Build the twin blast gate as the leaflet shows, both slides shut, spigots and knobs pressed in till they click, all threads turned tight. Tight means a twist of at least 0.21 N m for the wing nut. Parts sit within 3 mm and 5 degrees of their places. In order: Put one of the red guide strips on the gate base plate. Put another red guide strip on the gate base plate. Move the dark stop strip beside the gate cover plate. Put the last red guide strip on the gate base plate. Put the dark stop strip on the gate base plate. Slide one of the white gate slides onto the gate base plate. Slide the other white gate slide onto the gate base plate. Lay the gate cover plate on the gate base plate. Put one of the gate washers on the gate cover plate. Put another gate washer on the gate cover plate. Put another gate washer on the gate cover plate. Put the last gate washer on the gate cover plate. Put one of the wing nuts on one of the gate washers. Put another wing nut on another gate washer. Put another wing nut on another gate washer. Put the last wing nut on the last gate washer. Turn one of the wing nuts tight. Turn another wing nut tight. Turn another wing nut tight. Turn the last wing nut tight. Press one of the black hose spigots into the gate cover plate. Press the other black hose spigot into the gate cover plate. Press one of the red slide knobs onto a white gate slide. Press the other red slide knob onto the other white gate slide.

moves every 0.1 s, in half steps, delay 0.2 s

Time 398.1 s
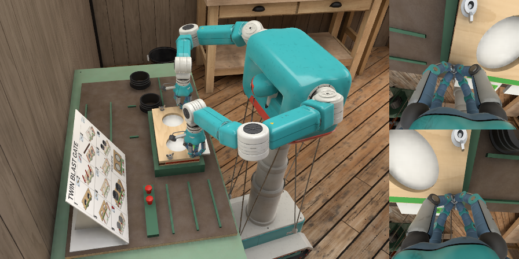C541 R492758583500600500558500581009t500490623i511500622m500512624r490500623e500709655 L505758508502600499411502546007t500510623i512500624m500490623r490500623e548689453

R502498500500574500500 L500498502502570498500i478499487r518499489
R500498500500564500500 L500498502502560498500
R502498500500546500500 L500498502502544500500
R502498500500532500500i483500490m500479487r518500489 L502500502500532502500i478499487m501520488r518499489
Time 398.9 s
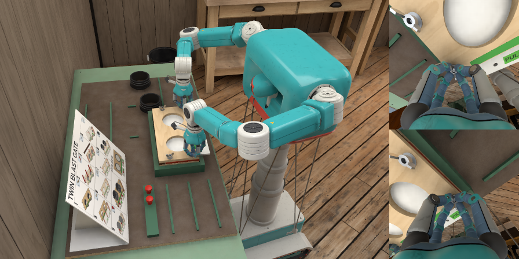C541 R492758584500600499599500516009t500490623i511500622m500512624r490500623e501713655 L505758508501600499467501594007t500510623i512500624m500490623r490500623e548688453

R500498500500528500500 L502500504500526500500i478498487m501519489r518498489
R500498500500526500500 L502500504500526500500i478498487m501519489r518498489
R500498500500526500500 L502500504502526500500i478498487m501519489r518498489
R502498500500496500500 L500498500500496500500i478498486m501519488r518498489
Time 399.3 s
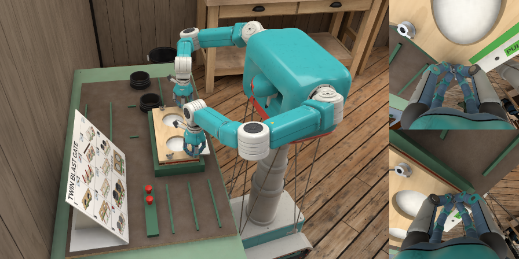C541 R492758584500600499600500498009t500490623i511500622m500512624r490500623e501714655 L505758508501600499483501598007t500510623i512500624m500490623r490500623e548688453

Li478498487m501519488r518498489
Li478498487m501519488r518498489
L502498500i478498487m501519488r518498489
Li478498487m501519488r518498489
